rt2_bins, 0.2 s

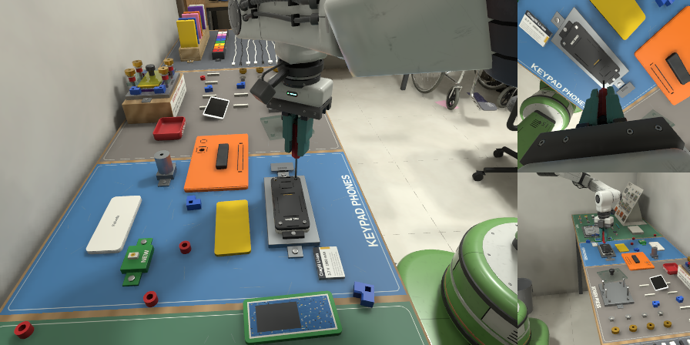R 598 0 903, 0 0 -100, 84 -54 0, 15. Base. Camera 660 476 1208, 1 -79 -61, -100 1 -4

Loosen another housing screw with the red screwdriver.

0 128 128 128 129 128 210 255 128 128 128
